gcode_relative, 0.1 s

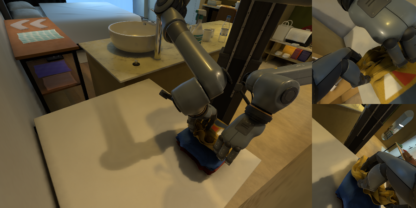R 436 -86 862, -4 6 -100, -92 38 6, 26, tips 17 25 124, 25 68 124, 6 68 124, -14 68 121. L 488 20 860, -12 7 -99, -88 45 14, 26, tips 17 -25 124, 25 -68 125, 6 -68 125, -15 -69 121. Base. Camera 856 -75 1274, -71 -30 -64, -43 90 6

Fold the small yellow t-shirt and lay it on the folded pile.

T1 G91 G1 X1.0 Y-0.6 Z0.0 A0.1 B-0.2 C0.0 S31.8
T1 M100 (thumb) 0.1 -1.2 0.0
T1 M100 (index) 0.1 1.3 0.0
T1 M100 (middle) 0.0 1.3 0.0
T1 M100 (ring) -0.1 1.3 0.1
T2 G91 G1 X0.8 Y-0.4 Z-0.1 A0.0 B0.0 C0.0 S32.3
T2 M100 (thumb) -0.1 1.1 0.0
T2 M100 (index) 0.1 -1.0 0.0
T2 M100 (middle) 0.0 -1.3 0.0
T2 M100 (ring) -0.2 -1.3 0.0
